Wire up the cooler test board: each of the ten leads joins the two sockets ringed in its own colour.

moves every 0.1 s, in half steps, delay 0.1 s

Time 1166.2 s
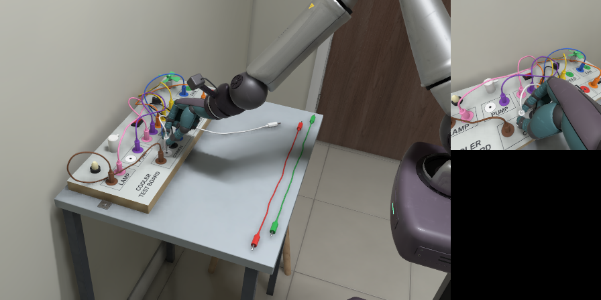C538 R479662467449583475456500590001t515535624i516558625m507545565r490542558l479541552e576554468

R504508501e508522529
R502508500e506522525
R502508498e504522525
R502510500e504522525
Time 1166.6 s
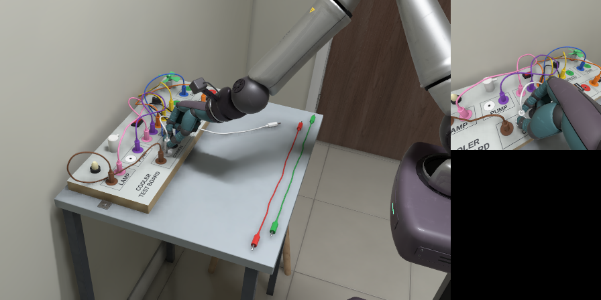C538 R480664468448582476456499590001t515535624i516558625m507545564r490542557l479541552e577558472

R502510498t501508498i501492497l500501499e504522525
R502514498t501510497i502490496m500500499r500501499e502526525
R502514498t501512497i502489496e503524523
Rt501513496i502488496
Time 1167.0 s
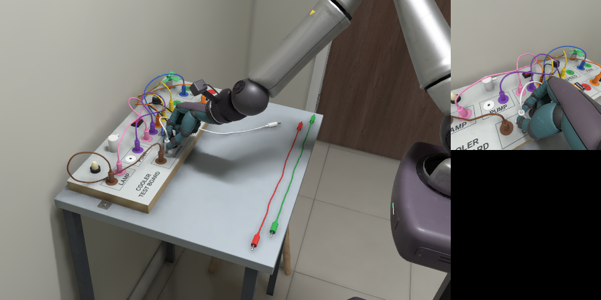C538 R480664468448582476456498590001t516535624i516557625m507545564r490543557l479542551e578561476

R502496500t501515495i502486495r499500499e499496496
Re499490492
hold
hold
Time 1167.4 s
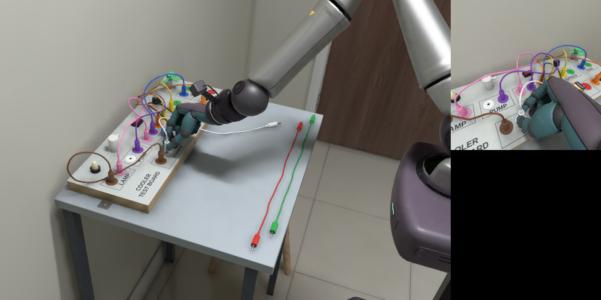C538 R480665468448582476456499590000t515536624i517557625m507545563r490543556l478542551e579561477

R502496500
hold
hold
R502498500t501508497i500492497m500499503r500498502l501499502
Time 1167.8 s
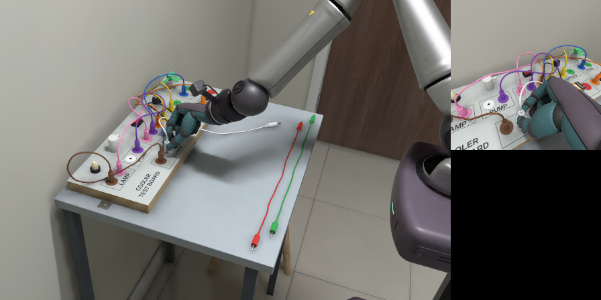C538 R480665467448582475456499590000t515536624i517557625m507545563r489543556l478542551e579561477

Rt500499499i499501499m500499504r500499504l501499503e504510511
Rt500495500i499505500m499499506r500498505l500499505
R502496500503500494500i499505500m499500506r500499504l500499504
R498490500509500479500t500496501m499500505r500500502
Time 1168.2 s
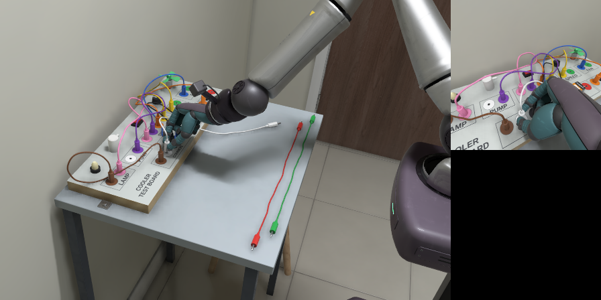C538 R480665467448582476456499590004t515533624i516560625m506543568r490541561l478540555e579562478

R494482499517500464500t500499501i499503501m500500505r500500502l500500502
R490476497523500455500m500501506r500500502
R489472494523500451500i499502500m500501506r500500502l500500502
R489476492523500451500i500499500m500501503r500500502
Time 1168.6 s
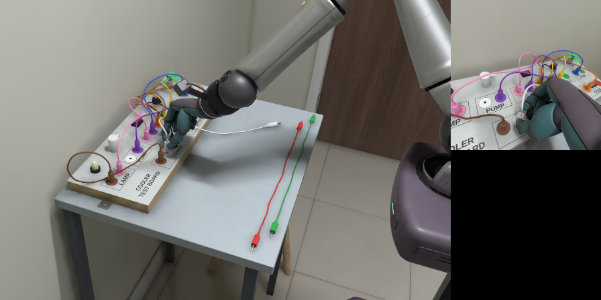C538 R479664468461590482456499590008t515531625i515564626m506543574r490541563l478540558e574555467

R491480493519500454500m500500499
R497488493513500468500l501499501
Rm500500498r500499501
hold
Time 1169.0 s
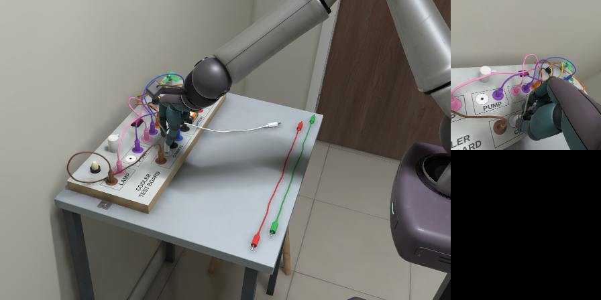C538 R478660467486599494456499590007t515531625i515563626m506544575r490541565l478539559e568554459

hold
hold
R502500502t500505500i500495500
R502502502t500506500i501493500
Rt500506500i501493500
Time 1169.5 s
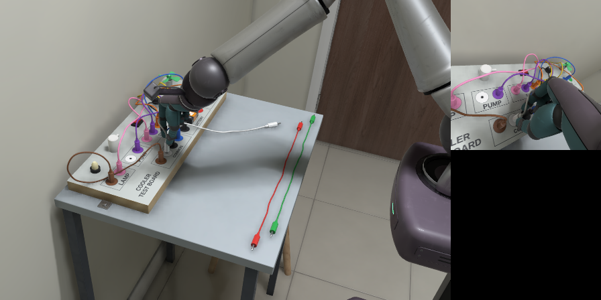C538 R479661467487599494456500590004t515534625i515560626m506544575r490540566l479539560e568554458

Rt500506499i501493499
Rt500506499i501493499
R502500500t500502499i500496499
R502506500t500507498i501493498m500500499r500500499l500500499
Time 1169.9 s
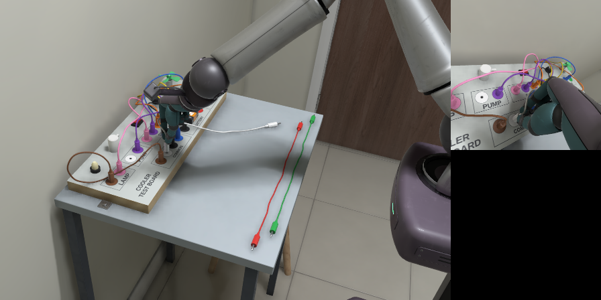C538 R479661467487599494456500590000t515538625i516555626m506544575r490540566l479539560e568554458

R502514500t501512496i502488496m500500497r500500497l501500497e495510509
Rt501515495i502486495
Rm500500497r500500497l501501497
Rm500500497r500500497l501500497
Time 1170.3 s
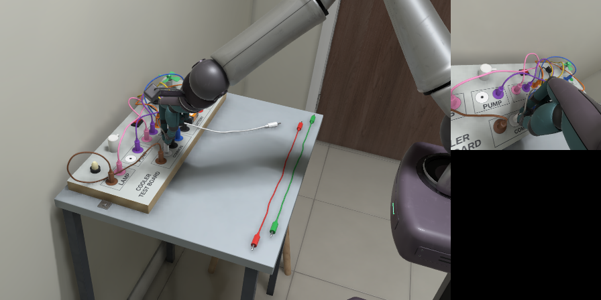C538 R478662467487599494456499590000t515539624i516554626m506544572r490540564l479539557e567555459

R504508499m500500497l500500498
Rm500500497r500500497l500500498
hold
R504512499m500500497r500501497l500501498
R504518499
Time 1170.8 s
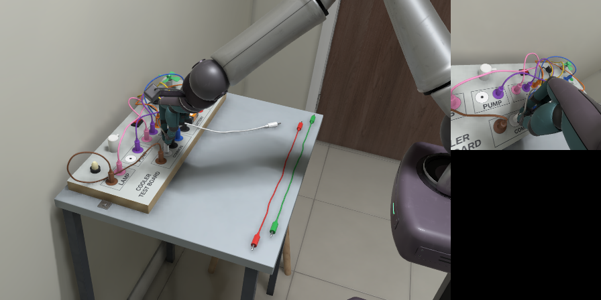C538 R478662467487599494456499590000t515539624i516554626m506544568r490540560l479539554e567555459

R504526499m500500497l500501498
R504532499
R504536499m500501498r500501499l500501499
R502536498
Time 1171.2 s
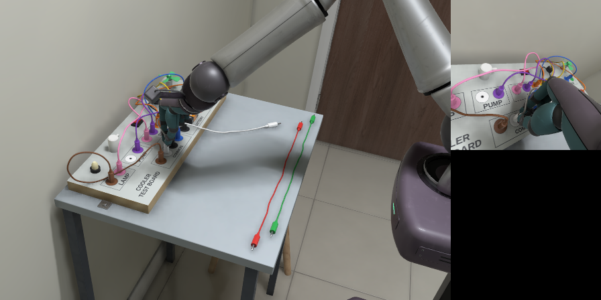C538 R479663467487599495456499590000t515539624i516554626m506544564r490541557l478541552e567556459

R504536499
Rm500500499r500501499
R504528499
R502510498
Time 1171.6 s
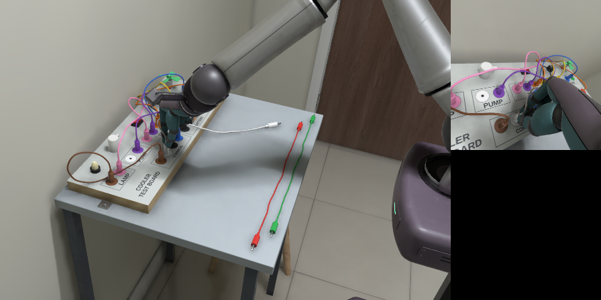C538 R478663467486599495456498590000t514538624i516553626m506545563r490542556l478541551e566556459

R502502498
hold
hold
hold
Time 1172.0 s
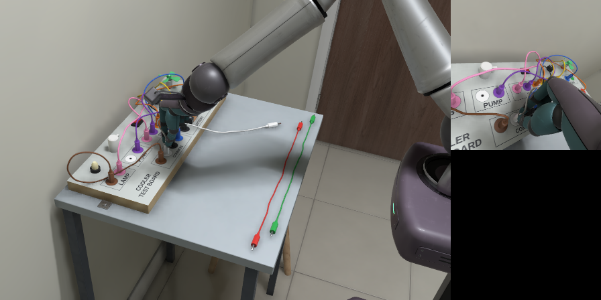C538 R478663467487599494456499590000t514538624i516553626m506545563r490542556l478541551e566556459

hold
hold
hold
hold
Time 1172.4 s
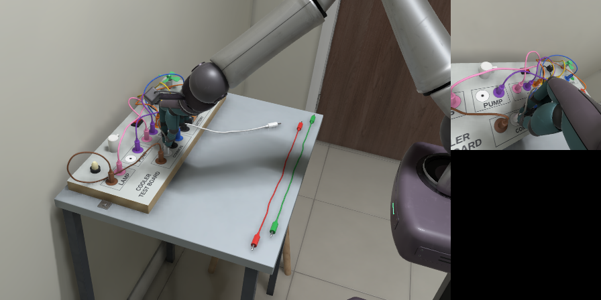C538 R478663467487599494456499590000t514538624i516553626m506545563r490542556l478541551e566555459

hold
hold
hold
hold
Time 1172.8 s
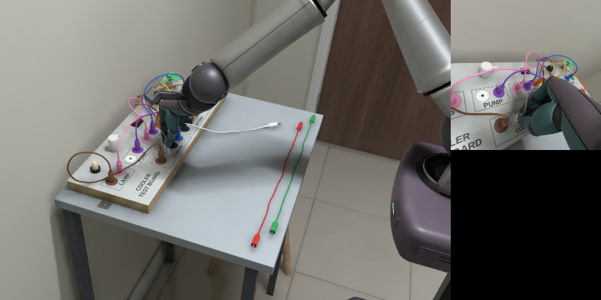C538 R478663467487599494456499590000t514538624i516553626m506545563r490542556l478541551e566555459

hold
hold
hold
hold
